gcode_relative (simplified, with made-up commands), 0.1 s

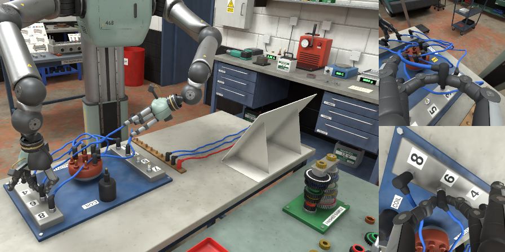R 564 -459 79, -6 4 -100, -71 -71 1, 9, tips 0 -15 143, 23 89 140, 0 12 146, -23 78 145. L 472 -106 201, -52 -70 -49, -80 59 -1, 9, tips 0 16 129, 23 -78 145, 0 -11 131, -23 -78 145. Base. Camera 1455 -568 672, -74 53 -41, 56 82 6

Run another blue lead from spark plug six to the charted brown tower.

T1 G91 G1 X0.3 Y0.1 Z-0.2 A0.0 B0.0 C0.0 S0.0
T2 G91 G1 X0.0 Y0.0 Z0.0 A0.0 B0.0 C0.0 S0.0
